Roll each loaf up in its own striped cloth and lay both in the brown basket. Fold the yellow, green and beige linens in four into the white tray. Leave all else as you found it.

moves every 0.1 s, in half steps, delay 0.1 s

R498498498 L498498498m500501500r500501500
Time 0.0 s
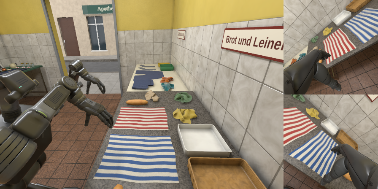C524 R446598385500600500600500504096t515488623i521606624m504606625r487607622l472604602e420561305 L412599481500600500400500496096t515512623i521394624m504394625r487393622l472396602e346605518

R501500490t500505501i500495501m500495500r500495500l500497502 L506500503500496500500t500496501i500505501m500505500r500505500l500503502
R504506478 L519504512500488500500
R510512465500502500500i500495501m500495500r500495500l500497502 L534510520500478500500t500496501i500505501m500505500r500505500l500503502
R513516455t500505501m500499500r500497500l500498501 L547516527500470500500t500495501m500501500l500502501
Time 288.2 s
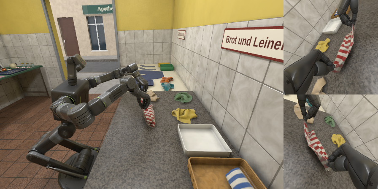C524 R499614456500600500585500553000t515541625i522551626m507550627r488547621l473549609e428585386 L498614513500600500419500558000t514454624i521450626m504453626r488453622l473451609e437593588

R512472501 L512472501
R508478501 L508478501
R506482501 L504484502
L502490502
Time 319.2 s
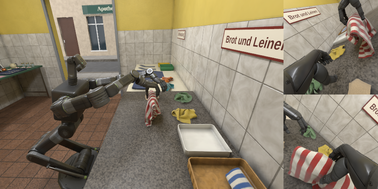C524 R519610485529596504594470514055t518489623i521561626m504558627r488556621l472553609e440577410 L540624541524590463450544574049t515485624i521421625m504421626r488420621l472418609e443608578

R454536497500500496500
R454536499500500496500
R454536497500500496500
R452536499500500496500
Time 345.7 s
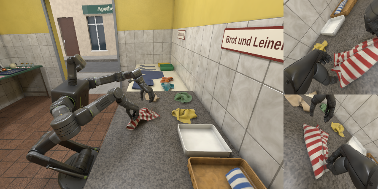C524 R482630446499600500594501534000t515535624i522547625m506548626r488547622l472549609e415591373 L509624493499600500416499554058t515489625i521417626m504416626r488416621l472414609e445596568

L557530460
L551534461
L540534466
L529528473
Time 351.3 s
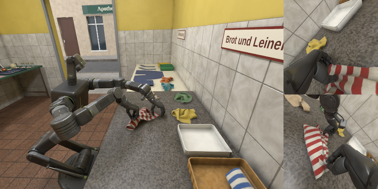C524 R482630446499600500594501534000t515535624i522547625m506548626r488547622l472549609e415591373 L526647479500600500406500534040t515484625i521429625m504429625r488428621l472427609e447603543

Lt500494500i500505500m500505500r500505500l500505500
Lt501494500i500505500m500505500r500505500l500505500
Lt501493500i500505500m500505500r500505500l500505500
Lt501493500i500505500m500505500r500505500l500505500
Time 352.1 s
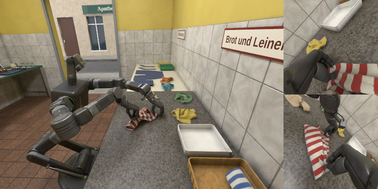C524 R482630446499600500594501534000t515535624i522547625m506548626r488547622l472549609e415591373 L526647479500600500406500534017t515474625i521442626m504441626r488441622l472440609e447603543

Lt500492500i500506500m500505500r500505500l501505500
Lt500494500i500506500m500505500r500505500l501506500
Lt500493500i500506500m500505500r500505500l500506500
Lt500492499i500507498m500506499r500505500l500505500
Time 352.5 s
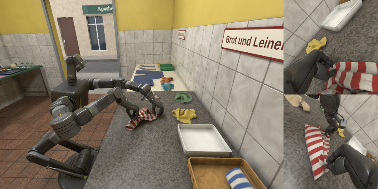C524 R482630446499600500594501534000t515535624i522547625m506548626r488548622l472549609e415591373 L526647478500600500406500534005t515468625i521448626m504448626r488447622l472447609e447603543

Lt500491499m500506499r500505500l500505500
Lt500492499r500505500
Lt501483495i499506498m500503499
Lt503470488i498513494m500507496
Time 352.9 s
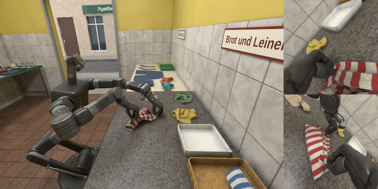C524 R482630446499600500594501534000t515536624i522547625m506548626r488547622l472549609e415591373 L526647478500600499406501534000t515466626i521453625m504451626r487453622l472451609e447603543

L500504504t505460480i498519490m501510494
hold
hold
Lt505465482
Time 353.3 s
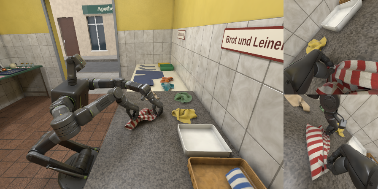C524 R482630446499600500594501534000t515536624i522547625m506548626r488547622l472549609e415591373 L527647478500600499406501534000t515461624i522450625m508452625r488453622l472451609e447603543

L497504506
hold
hold
hold
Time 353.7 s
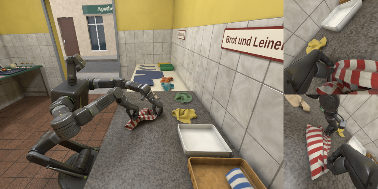C524 R482630446499600500594501534000t515536624i522547625m506548626r488547622l472549609e415591373 L526647478501600499406501534000t515460624i521450625m508452625r488453622l472451609e447603543

hold
hold
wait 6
Li497522489
hold
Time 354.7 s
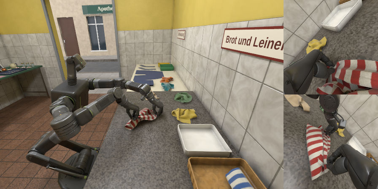C524 R482630446499600500594501534000t515536624i522547625m506548626r488547622l472549609e415591373 L526647479501600499406501534000t516460624i522449626m508452625r488453622l472451609e447603543

hold
L498506502
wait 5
L498498502
L498496504
L497492506
L495482510500500500500
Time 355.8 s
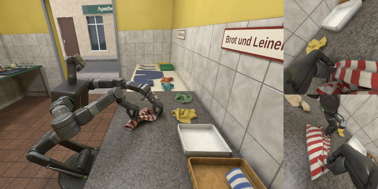C524 R482630446499600500594501534000t515536624i522547625m506548626r488548622l472549609e415591373 L526647478500600500406500534000t516460624i522449626m508452625r488453622l472451609e447603543

L493474507
L493472505502500500500
L493474507
L493476505
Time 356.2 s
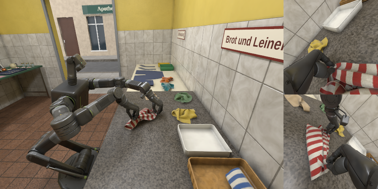C524 R482630446499600500594501534000t515536624i522547625m506548626r488547622l472549609e415591373 L526643480500600501406500534000t516460624i522449626m508452625r488453622l472451609e447601544

L495482506
hold
hold
hold
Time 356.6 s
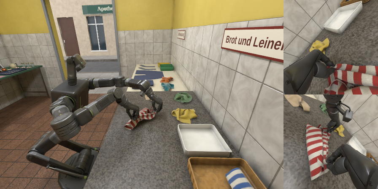C524 R482630446499600500594501534000t515536624i522547625m506548626r488547622l472549609e415591373 L525640480500600501406500534000t516460624i522449626m508452625r488453622l472451609e447600545

hold
hold
hold
hold
hold
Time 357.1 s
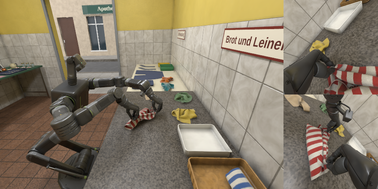C524 R482630446499600500594501534000t515536624i522547625m506548626r488548622l472549609e415591373 L525640480500600501406500534000t516460624i522449626m508452625r488453622l472451609e447600545

hold
hold
hold
hold
hold
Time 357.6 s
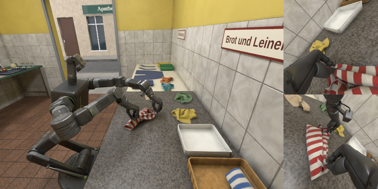C524 R482630446499600500594501534000t515536624i522547625m506548626r488548622l472549609e415591373 L525640480500600501406500534000t516460624i522449626m508452625r488453622l472451609e447600545

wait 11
L498498502
hold
hold
hold
hold
hold
hold
hold
hold
hold
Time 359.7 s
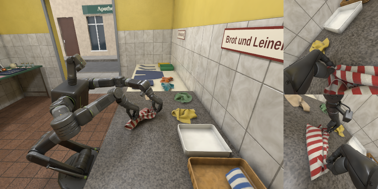C524 R482630446499600500594501534000t515536624i522547625m506548626r488548622l472549609e415591373 L525640480500600501406500534000t514460624i522450625m508451625r488453622l472451609e447600545

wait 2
R509498495 L497496508
R519500488 L500496514500502500500
R532502481500502500500 L502494520
R541502478 L503494525498504502500
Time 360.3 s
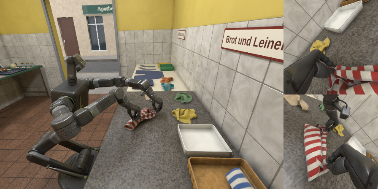C524 R486631444499600500594501534000t515536624i522547625m506548626r488547622l472549609e416591373 L526640482500600501406500535000t514460624i522451625m508451625r488453622l472451609e447600547

R547504477498504498500 L503494526498504500500
R548506481 L505496529498504500500
R550506487500504498500 L503496526
R551506496 L505498527500504498500
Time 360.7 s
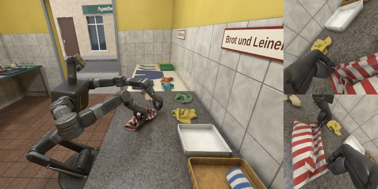C524 R497632440500600500595500532000t515536624i522547625m506548626r488547622l472549609e419592375 L527639488500600500407500537000t514460624i522451625m508451625r488453622l472452609e447600551

R550510499 L505500527
R550512505500500496500 L505500527498504498500
R549512507 L505500527498504498500
R549514509e531500530 L505500527498504498500
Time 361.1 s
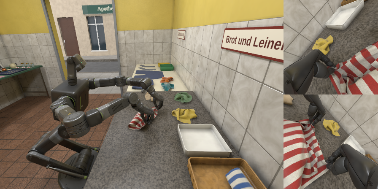C524 R508635440501600501595499531000t515536624i522547625m506548626r488547622l472549609e425594380 L529640493501600499408501540000t514460624i522451625m508451625r488453622l472452609e447602556

R549514509500500496500 L505500527498502498500
R549512511 L505500527498502498500
R549512511500500496500 L505500527498504498500
R549508513500502496500 L505500527498506496500e498500520
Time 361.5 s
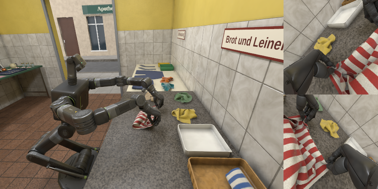C524 R519639442503600501595497532000t515536624i522547625m506548626r488547622l472549609e431595387 L530641498503600498409503542000t514460624i522451625m508451625r488453622l472451609e447603560

R546508517500502496500 L503500526
R546504521501502494500 L503498526500504498500
R542504523 L502498522498504498500
R536504522500502496500 L502500522498504498500
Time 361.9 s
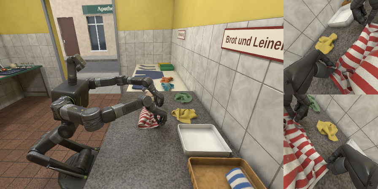C524 R530641446505600502595495530000t515536624i522547625m506548626r488547622l472549609e438596395 L532641503505600497411505545000t514460624i522451625m508451625r488453622l472452609e446603564

R528500519 L500500518
R519498512 L500498514500502498500
R507498507500500498500
hold
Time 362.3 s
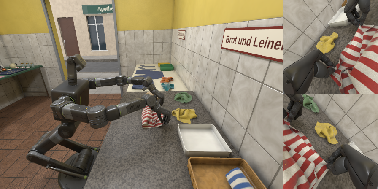C524 R534641449506600502595494530000t515536624i522547625m506548626r488547622l472549609e441597400 L532641506506600497412507547000t514460624i522451625m508451625r488453622l472452609e446604566

R498496502
hold
hold
hold
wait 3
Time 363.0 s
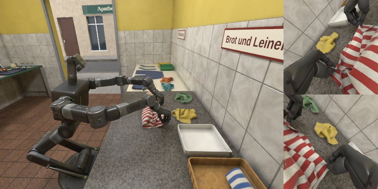C524 R535641449507600502595493530000t515536624i522547625m506548626r488547622l472549609e441597400 L532641506506600497412506547000t514460624i522451625m508451625r488453622l472452609e446604566

hold
hold
hold
R496486502 L494486503
R492474503 L490474503
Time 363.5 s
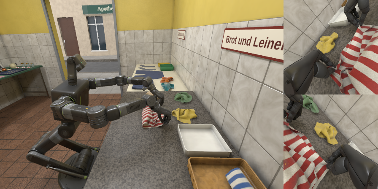C524 R534641449506600502595493530000t515536624i522547625m506548626r488547622l472549609e440597400 L532641506506600497412506547000t514460624i522451625m508451625r488453622l472452609e446604566

R485460504 L485460504
R481454504500502502500 L481456504500500502500
R477452504 L477454504
R475454503498500502500 L475454503
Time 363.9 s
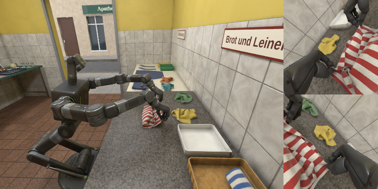C524 R531632449506600502596494529000t515536624i522547625m506548626r488547622l472549609e439593398 L529632506505600497412506547000t514460624i522451625m508451625r488453622l472452609e445600569

R472456503498500502500 L472454503500500502500
R469456505500500504500 L470458503502500504500
R465460504500500504500 L465460504
R463462504 L463464504502500502500e492476515
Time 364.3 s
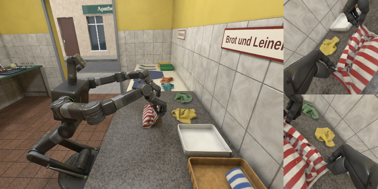C524 R525623450504600501596496529000t515536624i522547625m506548626r488547622l472549609e437588396 L523624507503600498412504546000t514460624i522451625m508450626r488453622l472452609e444595572

R464468502500500504500 L463468504
R466472502 L466472502502500502500
R472482503 L472480503
R480486502498500502500 L480486502
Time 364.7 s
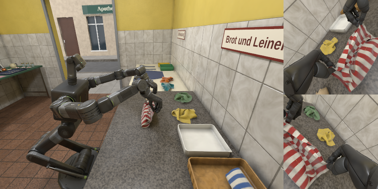C524 R518618450502600501596497529000t515536624i522547625m506548626r488547622l472549609e434586393 L516618507502600499411503546000t514460624i522451625m508450626r488453622l472452609e442591575

L488492503500500502500
R496496504
hold
R498496502 L498498500
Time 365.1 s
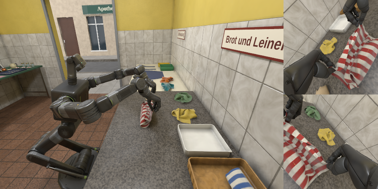C524 R517617450501600500596499529000t515536624i522547625m506548626r488547622l472549609e434585393 L515617507501600499411502546000t514460624i522451625m508450626r488453622l472452609e442591576

hold
hold
hold
R486496500 L486496500
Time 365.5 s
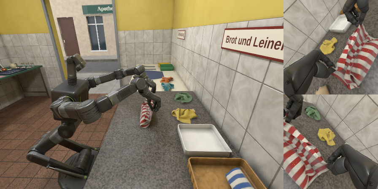C524 R517617450501600500596499529000t515536624i522547625m506548626r488547622l472549609e434585393 L515617507501600499411502546000t514460624i522451625m508450626r488453622l472452609e442591576

R472496501500498500500 L474496501
R458494499e482494478 L460494502500502500500
R452492499e477492473 L450492499502502502500
R448494498500498502500 L446494500
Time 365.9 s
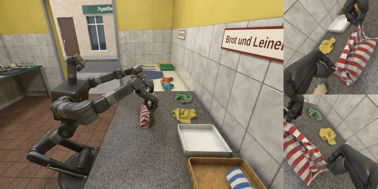C524 R510617450502600500595498530000t515536624i522547625m506548626r488547622l472549609e430584388 L507617507501600499412501547000t514460624i522451625m508450626r488453622l472452609e441591580

R446496500 L448496498
R446502500500496502500 L448504500e489496523
R448506500 L448506500
R452512501502496502500 L452512501
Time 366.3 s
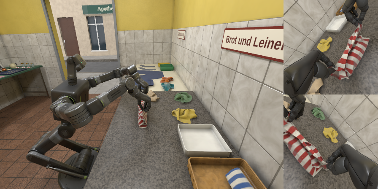C524 R499617449501600500595499532000t515536624i522547625m506548626r488547622l472549609e424584382 L496617506501600500412501547000t514460624i522451625m508450626r488453622l472452609e438590585

R454520501 L454522501
R460524500500498500500 L460524500
R466524500498498500500 L466524500
R472518501 L474518501
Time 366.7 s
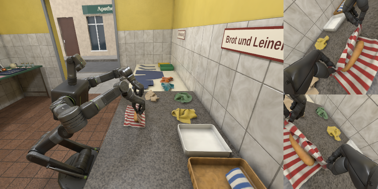C524 R490622449501600500594499534000t515536624i522547625m506548626r488547622l472549609e420587378 L488622506501600500412501547000t514460624i522451625m508450626r488453622l472452609e436592589

R480514500500498502500 L480514502
R490506501 L490506501500500502500
hold
hold
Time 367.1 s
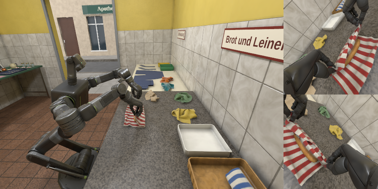C524 R488625449500600500594500535000t515536624i522547625m506548626r488547622l472549609e419588377 L486624506500600500412500547000t514460624i522451625m508450626r488453622l472452609e436593590

L498498502
hold
R498496502500500498500
hold
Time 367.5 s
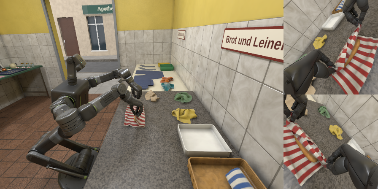C524 R488624449500600500594500535000t515536624i522547625m506548626r488547622l472549609e419588377 L486625506500600500412500547000t514460624i522451625m508450626r488453622l472452609e436593590

hold
hold
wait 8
R492502501 L492502501
R484506500 L484506500
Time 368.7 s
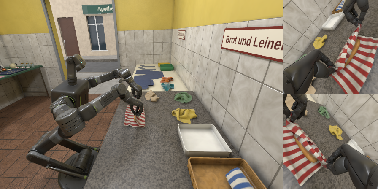C524 R488624449500600501594499535000t515536624i522547625m506548626r488547622l472549609e419588376 L486625506500600500412500547000t514460624i522451625m508450626r488453622l472452609e436593590

R478512502 L478512502
R476516501 L474516501
R474520501 L474520501500498498500
R476522501 L476520501
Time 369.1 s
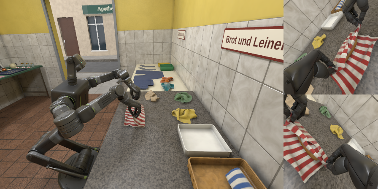C524 R483628449501600501594499535000t515536624i522547625m506548626r488547622l472549609e416590374 L481628506500600500412500547000t514460624i522451625m508450626r488453622l472452609e435595592

R478522502 L478522502e497506506
R478522500498500500500e491504493 L478524502e497506506
R478522500e491502493 L480524500e497508506
R482524502 L482524500
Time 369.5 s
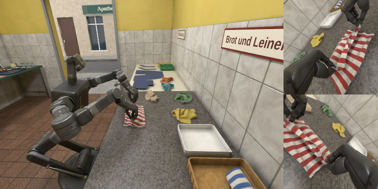C524 R479633448501600500594500534000t515536624i522547625m506548626r488547622l472549609e414591372 L477633506501600500411501546000t514460624i522451625m508450626r488453622l472452609e435597594

R486528502 L486528500
R492528501 L490530503
R496526502 L496528502
R500524502 L500522502
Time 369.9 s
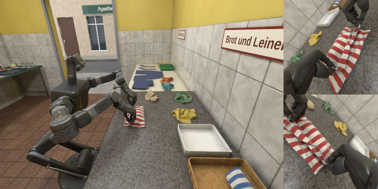C524 R477639449501600500594500535000t515536624i522547625m506548626r488547622l472549609e414594371 L474639506500600500411500546000t514460624i522451625m508450626r488453622l472452609e434600594

R500518500 L500518500
R502512500 L502512502
hold
L500500502
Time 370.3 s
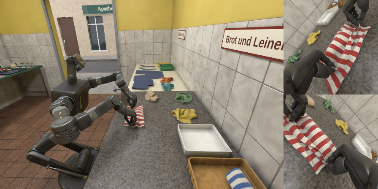C524 R477643448500600500594500535000t515536624i522547625m506548626r488547622l472549609e414595371 L475643506500600500411500546000t514460624i522451625m508450626r488453622l472452609e435602594

hold
R498498502
Rt505534485i497482491m499489494l500501500 Lt506467483i497520490l500499500
Rt503524490i498491495m499496496r499505500l499506501 Lt504478489i498511494m496504496r499494501l499494501
Rt501504498i500510502m499510499r499513501l499515501 Lt502499498i500491501m497492499r500487501l498485501
Rt501489501i500520501m498523502r500522500l500518500 Lt502515500i500481500m498483500r500479500l499480500
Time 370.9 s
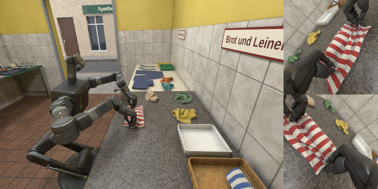C524 R477643449500600500594500535000t514537624i521549625m505549626r487550622l472552610e414595371 L475643506500600500411500546000t513459624i521450625m506449625r487450622l472448610e435602594

Rt501484501i499519501m499519500r500517500l500515500 Lt502519501i499481500m499486499r500485499l501485499
Ri499516499m499514499r501511499l500510499 Lt501518501i499484499m499486500r501492499
Rt500494500i500506499m500504498l501506499 Lt500507501i500494500m499493501r500495500l501495499
Lm500496501r500496500
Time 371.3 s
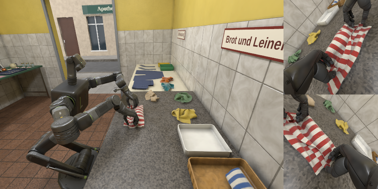C524 R477643449500600500594500535032t515523624i521570626m504571625r487570622l471570610e414595371 L475643506500600500411500546031t515477624i521430625m504431625r488433622l472430609e435602594

Rm500499500
hold
hold
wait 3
R498488498t500494500i500506500m500506500r500506500l500506500 L498482504500502498500t500505500i500495500m500495500r500495500l500495500
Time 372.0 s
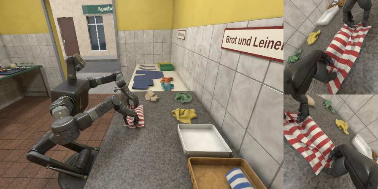C524 R477643449500600500594500535032t515523624i521570625m504570625r488571622l472573609e414595371 L475643506500600500411500546033t515477625i521429625m504429625r487429622l472428609e435602594

R498478496t500488500i500512500m500512500r500512500l500512500 L497462510498504498500t500509500i500491500m500491500r500491500l500491500
R499466494t500484500i500516500m500516500r500516500l500516500 L498446520497506494500
R499460494500502500500t500486500i500513500m500514500r500513500l501511500 L498440532495508491500m500496500
R498456496500504500500m500508500r500508500 L505446549491514489500e460490552
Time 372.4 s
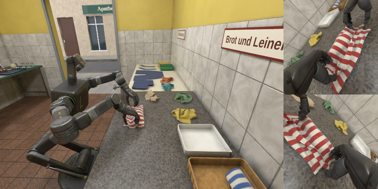C524 R477638447501600500594499534059t515510624i521584625m504584625r488585622l472588609e413594371 L475635508504600498413504549049t515485625i521421625m504421625r487421622l472419609e431599599

R500456500500506500500l500502499 L516456560489518487500e451500561
R506458505500508500500e509478509 L525466567489518487500
R511460505500510500500e512474515 L531474566491518487500
R515462506500512500500 L535484562489520487500
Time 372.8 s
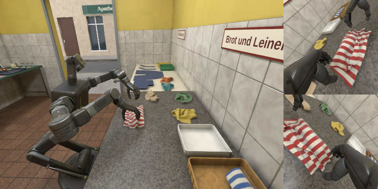C524 R478630447501600500595499530070t515504624i521589625m504589625r488590622l473591608e414589373 L479627520512599491421515559050t515486625i521421625m504421625r487420622l472419609e421600611

R517468510500514500500 L538492556489520487500
R518474518500514500500 L543496551489522489500
R517478528500512500500 L547496545489522491500
R516484534500512500500 L555498544489522491500
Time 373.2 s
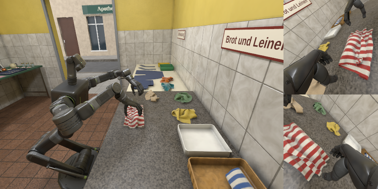C524 R482624450500600500598500520070t515504624i521589625m504589625r488590622l472591608e419585378 L489625532518596480433527569050t515486625i521421625m504421625r487420622l472419609e415605616

R514488536500510500500 L560498541489522489500
R510492535500508500500 L559498535489520489500
R509492531500508498500 L553498528491518491500
R506494523500506498500 L542498519495514493500
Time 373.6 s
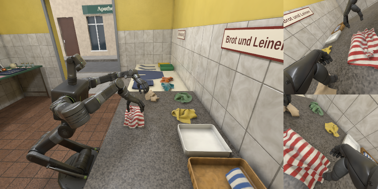C524 R486622458500600500599500513070t515504624i521589625m504589625r488590622l472591608e425582384 L501625540521593469446537575050t515486625i521421625m504421625r487420622l472419609e418611613

R504496517500504500500 L529498511496510496500
L514498504
L504498500498502498500
R496498500
